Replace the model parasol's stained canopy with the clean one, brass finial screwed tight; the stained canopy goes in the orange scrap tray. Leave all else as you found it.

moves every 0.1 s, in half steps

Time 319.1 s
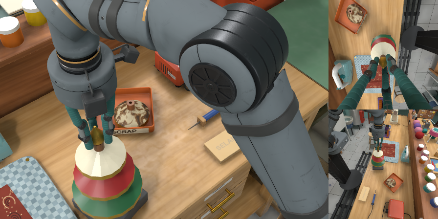C552 R467650351500600499599500486027e516568320

hold
hold
R500500500500500500490
hold
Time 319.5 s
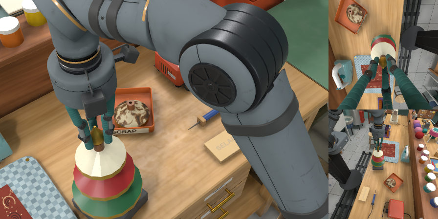C552 R467650351500600499599500486026e516568320

hold
hold
hold
R500500500500546500500
R500500500500592500500e501508502
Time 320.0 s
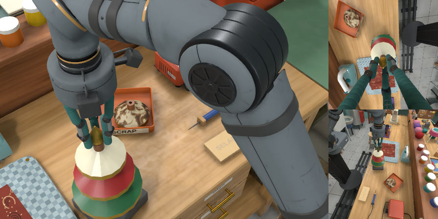C552 R467650351500600499593500464026e516568319

R500500500500608500500
R500500500500610500500
R500500500500610500500
R500500500500610500500
